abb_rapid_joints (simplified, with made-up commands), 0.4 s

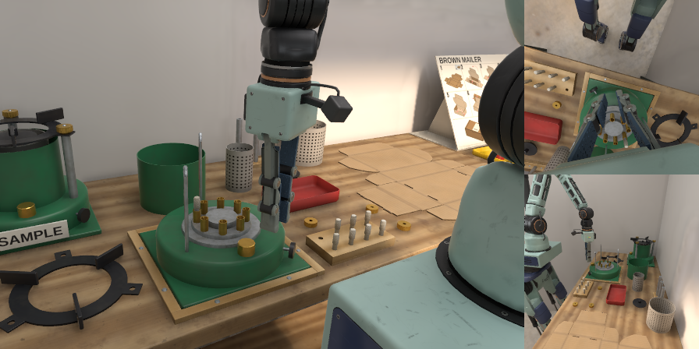R joints -70 19 -62 139 29 36 134, 328 69 121, 0 0 -100, -52 86 0, 23. Torso joints 407. Base. Camera -112 361 398, 79 -48 -39, -50 -87 5
MoveAbsJ [-69.8,18.6,-62.0,138.8,29.2,35.9,133.6], v10, fine, tool0;
g_MoveTo 22.7;
Set_torso [407.0];
Set_base [0.0,0.0,0.0];

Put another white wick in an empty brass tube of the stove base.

MoveAbsJ [-43.6,16.6,-48.1,142.3,25.4,28.8,82.8], v300, fine, tool0;
g_MoveTo 21.8;
Set_base [-0.2,0.1,0.0];
